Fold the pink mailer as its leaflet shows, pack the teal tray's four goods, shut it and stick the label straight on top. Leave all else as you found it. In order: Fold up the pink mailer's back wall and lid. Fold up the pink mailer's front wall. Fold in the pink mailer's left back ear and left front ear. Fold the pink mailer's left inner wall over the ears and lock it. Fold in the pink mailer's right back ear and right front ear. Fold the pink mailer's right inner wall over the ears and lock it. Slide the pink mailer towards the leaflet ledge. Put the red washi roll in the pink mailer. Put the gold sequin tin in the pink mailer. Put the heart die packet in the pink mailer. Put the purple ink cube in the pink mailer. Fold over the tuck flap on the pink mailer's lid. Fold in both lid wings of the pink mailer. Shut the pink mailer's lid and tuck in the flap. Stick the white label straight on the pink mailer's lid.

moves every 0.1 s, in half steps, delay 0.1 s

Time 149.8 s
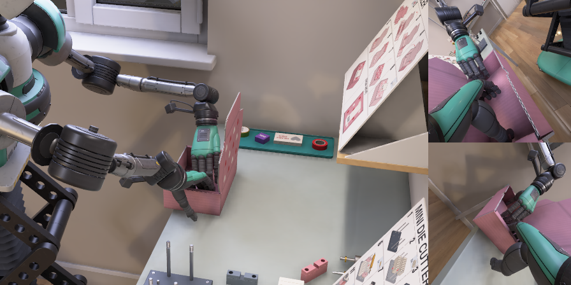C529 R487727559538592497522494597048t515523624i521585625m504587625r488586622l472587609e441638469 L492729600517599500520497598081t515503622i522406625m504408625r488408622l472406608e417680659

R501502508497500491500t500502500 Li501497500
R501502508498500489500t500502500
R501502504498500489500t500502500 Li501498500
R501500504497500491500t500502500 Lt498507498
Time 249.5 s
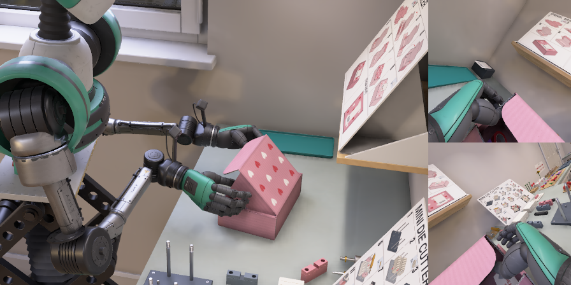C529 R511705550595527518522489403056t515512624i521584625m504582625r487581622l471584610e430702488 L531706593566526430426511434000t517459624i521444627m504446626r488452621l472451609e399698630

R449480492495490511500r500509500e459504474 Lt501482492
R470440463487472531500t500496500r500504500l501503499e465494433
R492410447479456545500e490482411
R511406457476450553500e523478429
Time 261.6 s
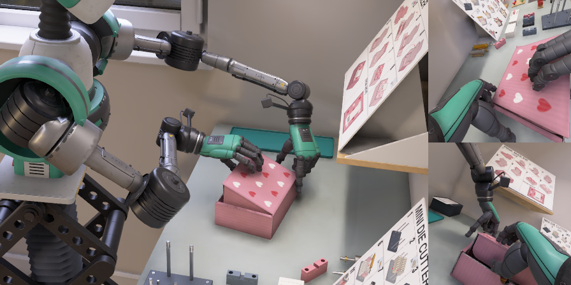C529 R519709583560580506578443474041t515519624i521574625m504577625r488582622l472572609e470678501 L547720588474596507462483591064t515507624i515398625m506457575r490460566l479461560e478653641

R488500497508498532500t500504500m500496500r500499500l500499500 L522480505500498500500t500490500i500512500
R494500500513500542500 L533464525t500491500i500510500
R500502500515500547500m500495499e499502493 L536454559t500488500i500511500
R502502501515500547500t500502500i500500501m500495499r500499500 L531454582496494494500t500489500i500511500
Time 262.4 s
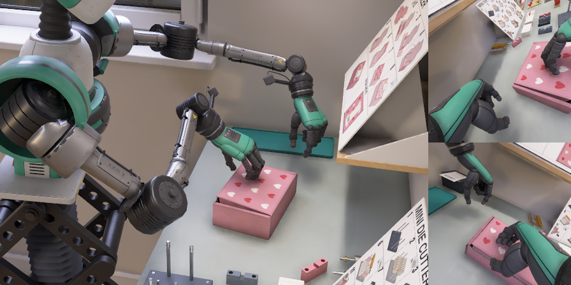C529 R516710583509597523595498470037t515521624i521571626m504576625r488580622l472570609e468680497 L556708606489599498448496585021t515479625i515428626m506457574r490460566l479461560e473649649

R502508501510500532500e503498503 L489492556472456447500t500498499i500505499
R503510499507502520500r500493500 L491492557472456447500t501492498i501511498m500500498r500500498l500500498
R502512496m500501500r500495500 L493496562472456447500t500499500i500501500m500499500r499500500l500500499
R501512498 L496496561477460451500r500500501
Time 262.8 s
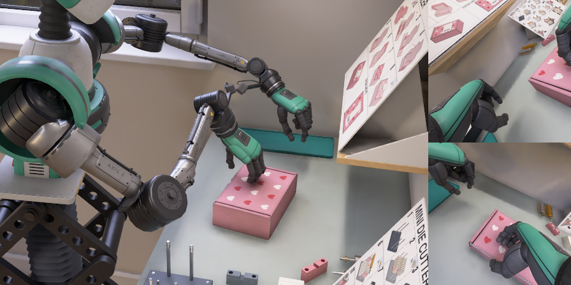C529 R516711583490595529594519470041t515519624i521575626m504574625r488575622l472577609e468680498 L555706617528594482430533563011t516472624i516436625m506457573r490460565l478461559e451650668

L500500556481468462500m500500501r500500501l500500501
R500506500r499500500 L506500548486474470500
L509504547487478475500
R498506499500500500500r499501500 L509502551487476473500e447600467
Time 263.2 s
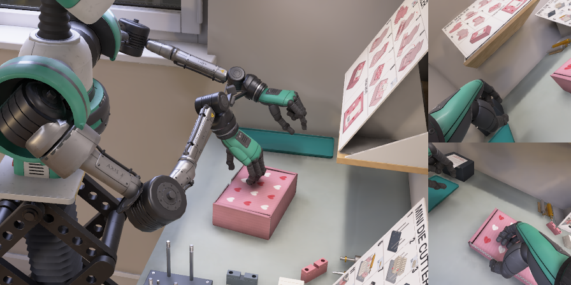C529 R516711583490595529593519470041t515519624i521575626m504574625r488573621l472577609e468680498 L557705627555581480430558542015t515475625i516433626m506456574r490460566l478461560e438656672

R498504499m500501501 L506502563485472468500e442622443
Rr499502501 L506502570482468464500e447632415
Rr499502501 L507504581480464459500e461640380
Rr500503501 L512502592478460454500e491634345
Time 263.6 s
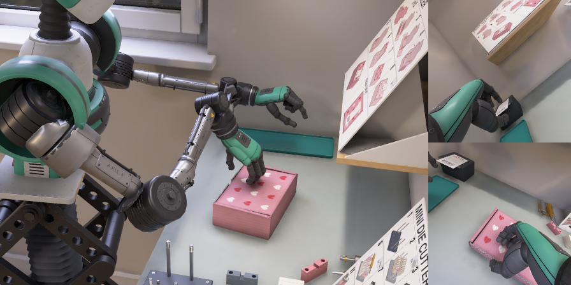C529 R516711583489595529594519470041t515519624i521575626m504575625r487573621l472577609e468680498 L559704640575565484439576522016t515475625i516432626m506457574r490460566l478461560e427677663

L522516577480464459500e529600347
Rr500503501 L543532533487478475500
L562540496
Rr500503501 L571542480499498497500
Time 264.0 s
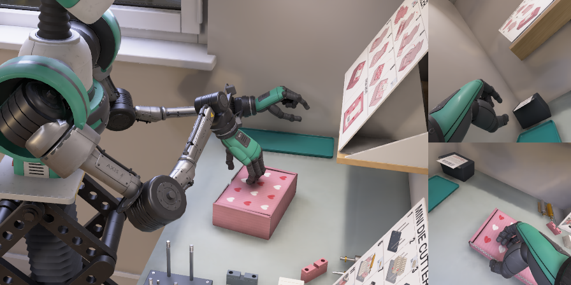C529 R516711583490595529594519470041t515519624i521575626m504575625r487574621l472577609e468680498 L565707652589545495455589503016t515475625i516432626m506457574r490460566l478461560e430696637

Rr500504501 L564536481
L548524483
L534514491
Rr500505501 L530512491
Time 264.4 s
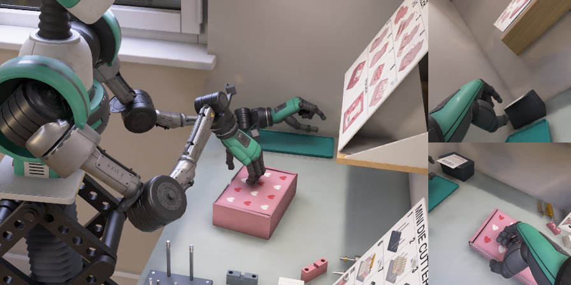C529 R516711583489595529594519470041t515519624i521575626m504575625r487574621l472577609e468680498 L577713649590544495456590503016t515475625i516432626m506457574r490460566l478461560e446694630

Rm499501501 L524510495
Rm499501500r500505501
L504502500
Rr500506501
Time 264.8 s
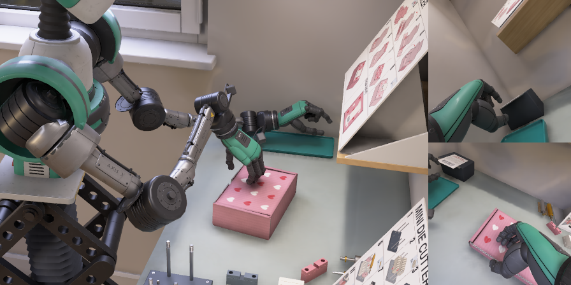C529 R516711583489595529594519470041t515519624i521575626m504575625r488574621l472577609e468680498 L581714648590544495456590503016t515475625i516432626m506457574r490460566l478461560e452692629

hold
R503502499 L504500500t500495500i500503500
R503484499 L531500493t500493500i500505500
R502462494500496500500 L556500486t500493500i500505500
R501450468496480498500m501499500r500501500 L558498485t500494500i500505500
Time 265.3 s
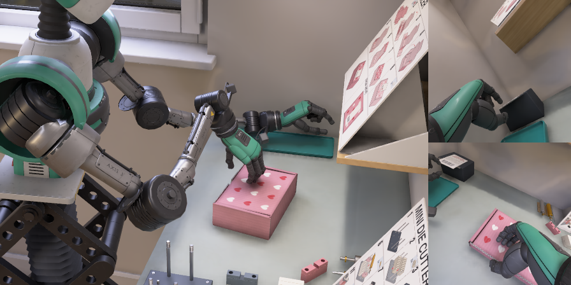C529 R516708583489595529594520471042t515519624i521575626m503576625r488580622l472577609e469679498 L586714647590544495456590503007t515469625i516437626m506457574r490460566l478461560e459687628

R497454434493464497500r500497499 L541500489t500495500i500506500
R494460406489448495500r500496499 L531500493t499495500i500506500
R490462394487440495500e497474384 L524496490t500495500i501506500
R488464389486436496500e489466381 L516496494498500499500t500494500i500503500
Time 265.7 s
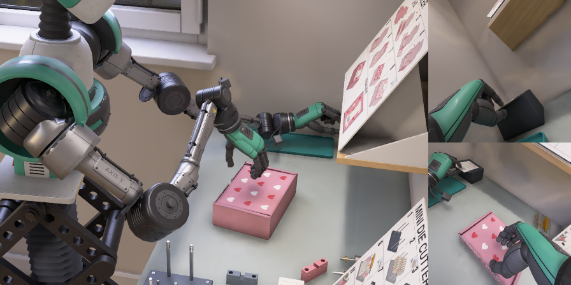C529 R515701569485597520599516495041t515519624i521575626m504575625r488576621l472577609e470678487 L593714645590544495456590503000t515463625i516443626m506457574r490460566l478461560e468679627

R490466390486434496500e483464386 Lt500494500i500500499e516478502
R492470395486434498500e475464399 Lt500495498i501506498e502498501
R496474405486434498500e475460414 Lt501491496i502512496m500500497r500500497l501500498e494506498
R505484426484434496500e482464438 Lt501487494i503518493e498500499
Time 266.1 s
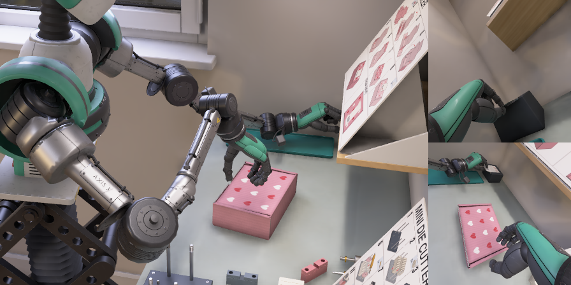C529 R513694547482598502591515538041t515519624i521575626m504575625r488576621l472577609e467671464 L594714645590544495457590502000t515458624i516445625m506457574r490460566l478461560e473673628

R512494446484432496500e490470461 Lm500500497r500500497l501500497e498500499
R516500457484432496500 Lm500500497r500500497e498500499
R515498463486436496500 Lt502488495m500500497r500500497l501500498e498500499
R508500475490458498500 Li503515494m500500497r500500497l501500498e498502499
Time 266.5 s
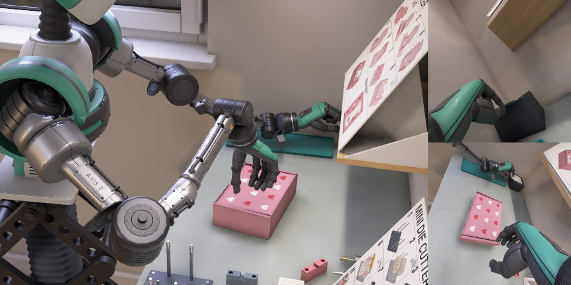C529 R516693534489598483562520576041t515519624i521575626m504575625r488576621l472577609e464663454 L594714645590543495457590502000t515458624i516446625m506456569r490460561l479461556e474672628

R504500491496482498500 L497502501m500500497r500500497l500500498e492508499
L488500504e464544493
R500500500500500500500 L476494505t501488495m500500497r500499497l500500498
L462490508501500498500
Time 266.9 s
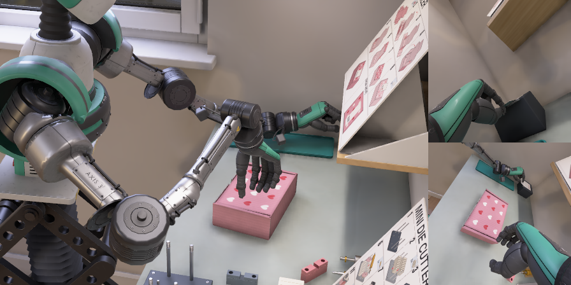C529 R517693533491598481555521581041t515519624i521575626m504575625r488576621l472577609e464663453 L593713645590544495456590502000t516457623i518446625m506456566r490460558l479460554e468679627

L453480509500500496500
L448474511499500491500m500499498r499499499l500499499
L443470511501500487500
L440466514501500483500
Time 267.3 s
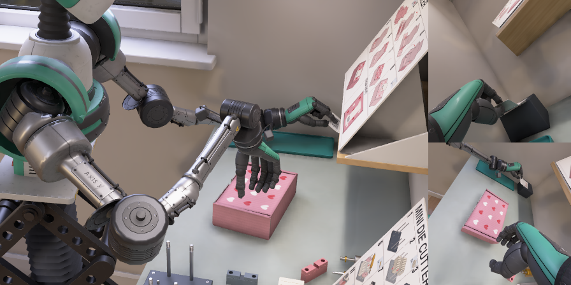C529 R516693533491598481555521581041t515519624i521575626m504575625r488576621l472577609e464663453 L584709647591540495460591502000t515456623i518447625m506456564r490459557l478460552e457689627

L437460515500500480500r500498499l500499499
L433450515499500476500
L430444507498502473500
L436458467500504480500
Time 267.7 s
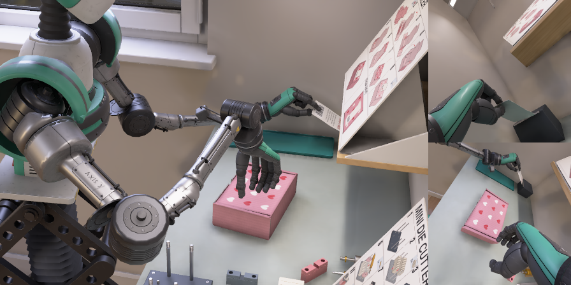C529 R516693533491598481556521581041t515519624i521575626m504575625r488576621l472577609e464663453 L572700650596527495473596502000t515456623i518447625m506455563r490457556l478459551e444696628

L444476420499506491500e438532452
L451488388499506497500e434530440
L453486385499506497500e435524442
L450488386501508498500e437516448
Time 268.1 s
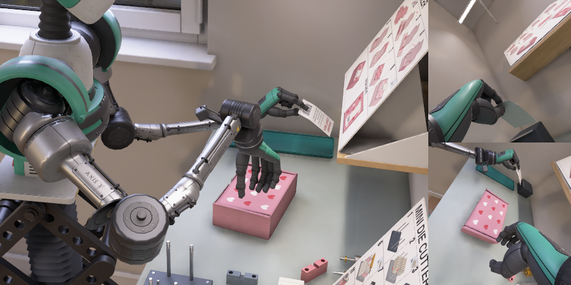C529 R516693533491598481556521581041t515519624i521575626m504575625r488576621l472577609e464663453 L559695631597521491479598502000t515456623i518447625m506455563r490457556l478459551e428703617

L449490388500508500500
L452490387500508500500t503489496
L452488387500508500500
L452488387501508498500e444500472
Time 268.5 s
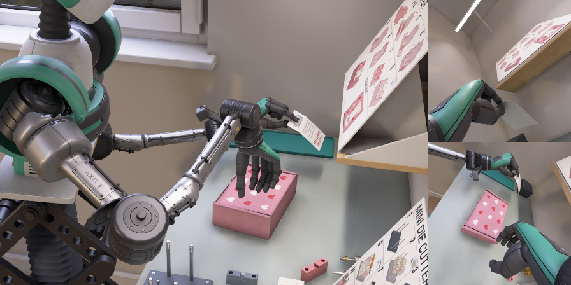C529 R516693533491598481556521581041t515519624i521575626m504575625r488576621l472577609e464663453 L550693611597521487479598503000t515456623i518447625m506455563r490457556l478459551e419704609

L449488388500508500500e444498489
L443492392501508509500e438494498
L435494397504508517500e431490495
L430496399504508521500e429484494
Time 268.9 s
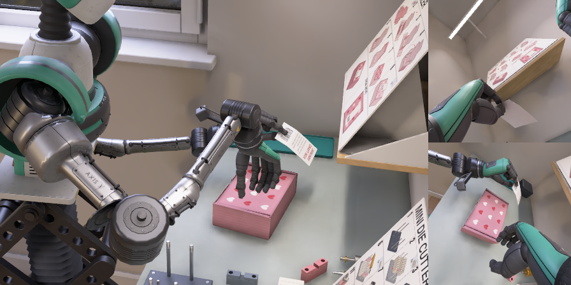C529 R516693533491598481556521581041t515519624i521575626m504575625r488576621l472577609e464663453 L539690589595525483476597504000t515457623i518447625m506455563r490457556l478459551e407704605

L429496401506508522500e432482496
L429494401505508524500e439482496
L433496407504508521500e447482493
L456498440503506514500
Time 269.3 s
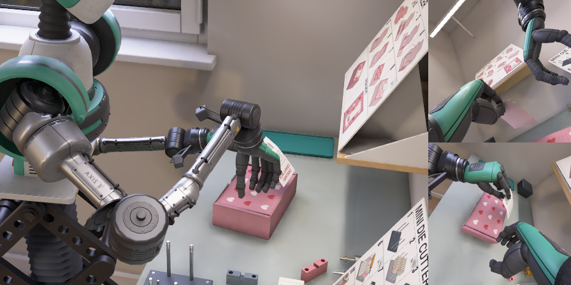C529 R516693533491598481556521581041t515519624i521575626m504575625r488576621l472577609e464663453 L523690567589542479460591510000t515457623i518447625m506455563r490457556l478459551e390700602

L482498475
hold
hold
hold
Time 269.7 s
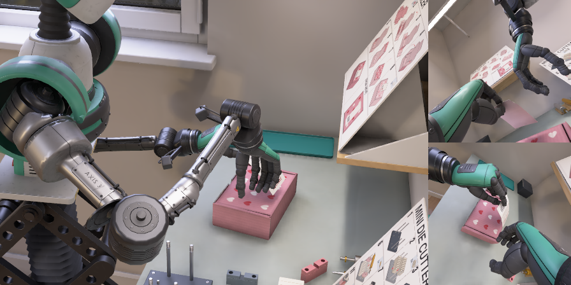C529 R516693533491598481556521581041t515519624i521575626m504575625r488576621l472577609e464663453 L521690564587544478457590511000t515457623i518447625m506455563r490457556l478459551e389699602

hold
L500500500
Lt504489496i501515494
hold
hold
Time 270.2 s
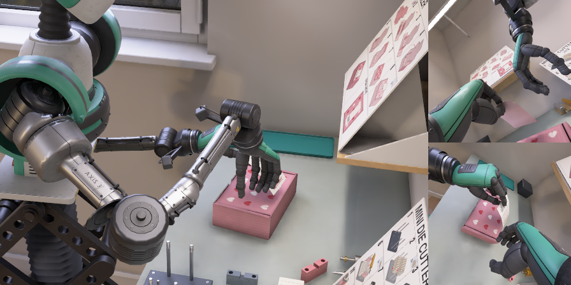C529 R516693533491598481556521581041t515519624i521575626m504575625r488576621l472577609e464663453 L521690564587544478458590511000t515457623i517447625m506455563r490457556l478459551e389699602

hold
hold
hold
Le501502507
Le501502507
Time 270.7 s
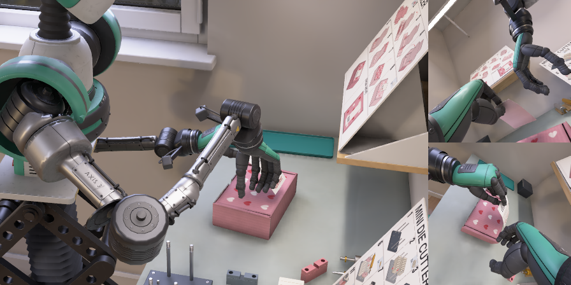C529 R516693533491598481556521581041t515519624i521575626m504575625r488576621l472577609e464663453 L521690564587544478458590511000t515457623i516447625m506455563r490457556l478459551e389699602

hold
Le501502507
Le502502505
Le501502507
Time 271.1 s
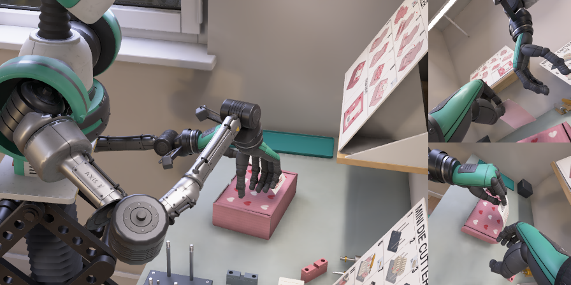C529 R516693533491598481556521581041t515519624i521575626m504575625r488576621l472577609e464663453 L521690564587544478458590511000t515457623i516447625m506455563r490457556l478459551e389699603

Le502502510
Le504502512
Le504502517
Le506504522
Le509504530
Le516506546
L500500500e525508569
Le538510596
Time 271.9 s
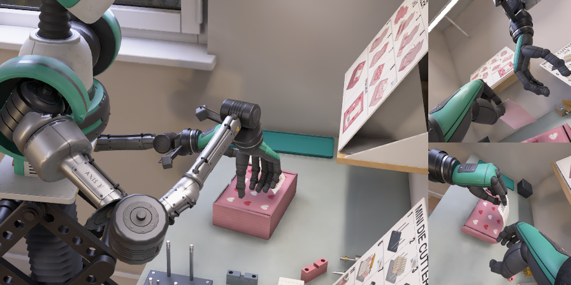C529 R516693533491598481556521581041t515519624i521575626m504575625r488576621l472577609e464663453 L521689564588542477459591511000t515457623i516447625m506455563r490457556l478459551e390699606

L508514501494492508500e546510591
L517530501487482516500e547510559
R507506514 L517538501484480517500e537506526
R521516533 L507530499e521502513
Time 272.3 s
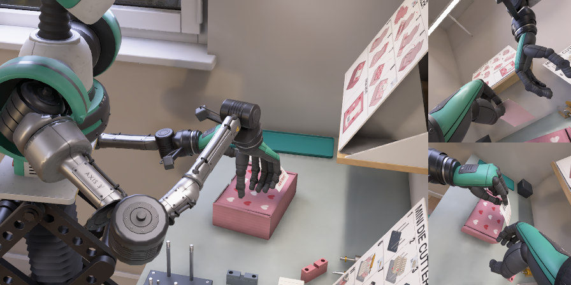C529 R516693533491598481556521581041t515519624i521575626m504575625r488576621l472577609e464663453 L522690564588544480456590505000t515457623i516447625m506455563r490457556l478459551e396701617

R532524548 L495524502e506498522
R533526555 L485524509
R532528557 L478528510
R529528555 L476530510
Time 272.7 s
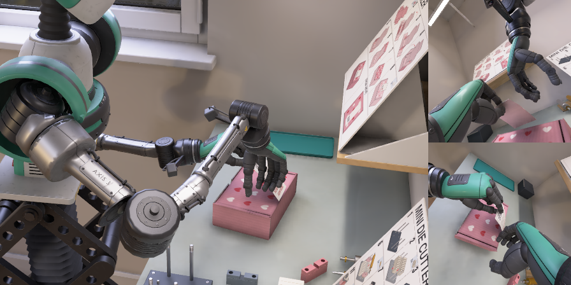C529 R522698542491598481555521581041t515519624i521575626m504575625r488576621l472577609e470665464 L521697565587546482453588499000t515457623i516447625m506455563r490457556l478459551e398700622

R527530555 L480530507
R525530554 L484528506
R519532543 L490522504
R510534522
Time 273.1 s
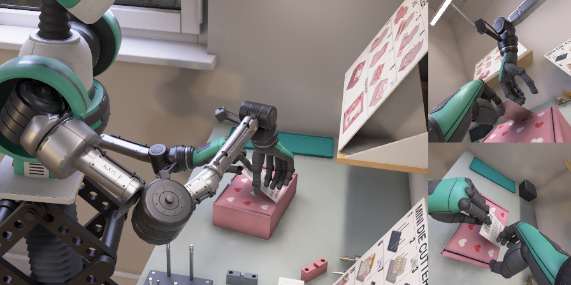C529 R528704553491598481555521581041t515519624i521575626m504575625r488576621l472577609e474666474 L517703566587546482453588499000t515457623i516447625m506455563r490457556l478459551e397699627

R503532503
R499528497
R499524497
R498522499
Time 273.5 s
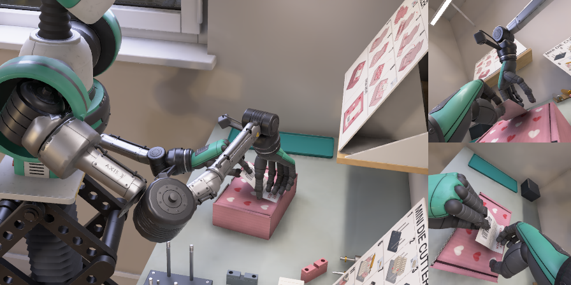C529 R528710555491598481555521581041t515519624i521575626m504575625r488576621l472577609e473668475 L517704566587546482453588499000t515457623i516447625m506455563r490457556l478459551e397699627

R500516500
hold
hold
Ri500504501 Lt503488495i502513494
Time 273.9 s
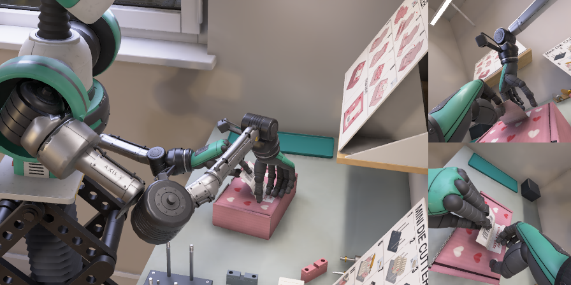C529 R529711555492598482556519581040t515519624i521572625m504574625r488576621l472577609e473669475 L517704566587546482453588499000t515458623i517448625m506455563r490457556l478459551e397699627

Lt501494498i501506498
Ri500505501m499501500 Lt500501500i500499500
hold
Ri500506501 Lt500502500i500499500
